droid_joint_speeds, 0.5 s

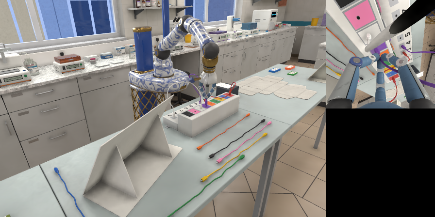R joints 6 50 -23 68 22 80 -156, 569 -141 169, -18 16 -97, -57 79 24, 4, tips 0 -12 147, 8 5 147, -7 3 147. Torso joints 582. Base. Camera 1217 -991 593, -69 58 -42, 66 75 -4

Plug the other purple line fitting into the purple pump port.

[0.00, 0.01, 0.01, 0.01, 0.00, -0.02, 0.00, 0.99, 0.000, 0.000, 0.000, 0.000, 0.000, 0.000, 0.000, 0.000, 0.000, 0.000, 0.000, 0.000, 0.000]
